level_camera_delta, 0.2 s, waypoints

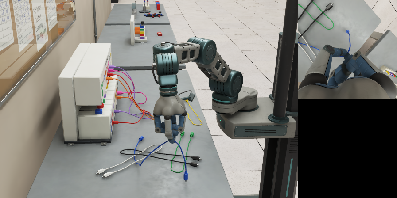R 72 616 1171, 7 98 -17, -20 -15 -97, 0, tips 0 -14 154, -23 0 94, 0 -1 147, 15 0 122. Base. Camera 789, 0 37 93, 100 1 0

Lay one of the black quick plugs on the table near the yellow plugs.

R496512502500501500500t500513492i500500503m500497500r504500493 B500500500
